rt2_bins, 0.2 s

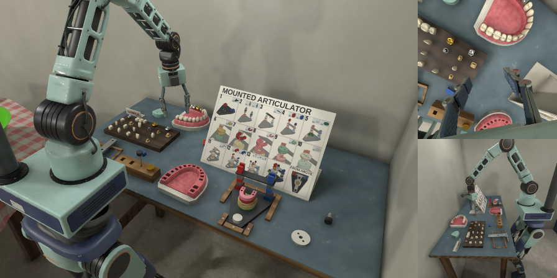R 520 7 984, 4 -4 -100, 71 -70 6, 76. Base. Camera -387 -623 1586, 73 39 -56, 47 -88 1

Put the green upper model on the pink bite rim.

0 148 159 121 129 128 145 114 128 128 128
